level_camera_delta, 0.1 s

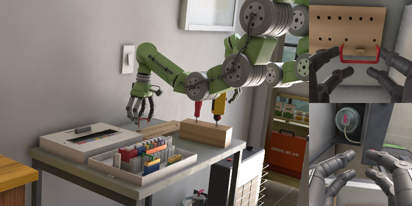R 363 352 1862, 0 100 0, 90 0 -44, 14, tips 19 -15 146, 18 15 147, -18 15 147, -18 -16 147. L -28 403 1585, -4 100 3, -59 0 -81, 60, tips 18 36 146, 18 -40 146, -18 -19 144, -18 19 144. Base. Camera 1313, 2 21 98, 100 -8 0

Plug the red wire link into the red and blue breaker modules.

R500495500500500500499t500500500i500499500m500500500r500500500 L499496500500500500485t500489498i500518498m500500500r500500500 B500500500
